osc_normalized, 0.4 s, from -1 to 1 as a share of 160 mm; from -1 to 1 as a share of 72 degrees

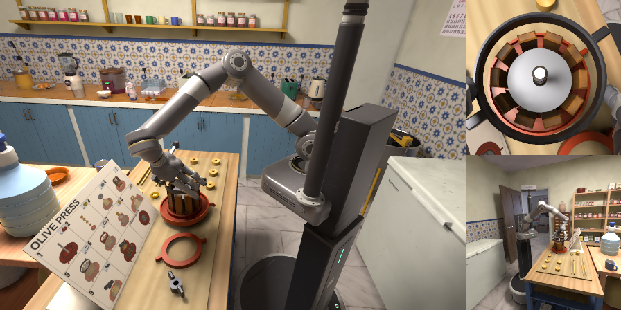R 365 403 190, 20 -48 -86, -92 -40 1, 134, tips 0 -83 176, 30 94 176, 0 75 178, -30 95 176. Base. Camera -356 738 758, 66 -56 -49, -63 -77 3

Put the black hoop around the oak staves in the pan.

[-0.003, 0.006, -0.117, 0.000, 0.000, 0.000, -0.57, 0.000, 0.000, 0.000, 0.000, 0.000, 0.000, 0.000, 0.000, 0.000, 0.000, 0.000, 0.000, 0.000, 0.000, 0.000]
